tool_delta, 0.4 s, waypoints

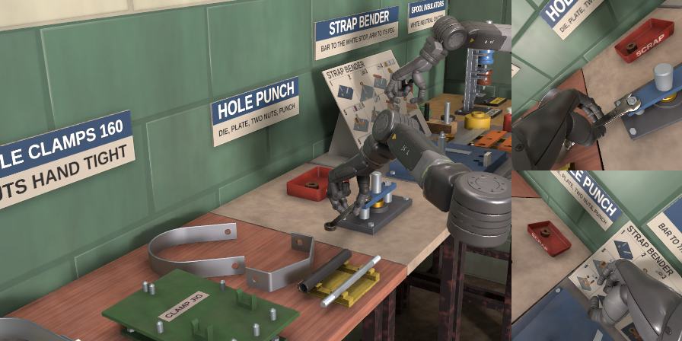R 396 412 1698, 0 100 0, -92 0 38, 13, tips 17 27 106, 17 67 108, 6 44 74, -9 40 66, -21 39 59. L 182 535 1275, -1 100 1, 84 1 -55, 11, tips 16 -31 124, 24 -57 125, 6 -58 125, -10 -43 56, -22 -42 51. Base. Camera 606, -1 33 95, 100 4 0

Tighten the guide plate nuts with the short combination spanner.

R500500500500500500499t500500500i500500500m500500499r500500499l500500500 L500493499500500505489t501479492i498507497m500505497r500500500l501501501 B500500500
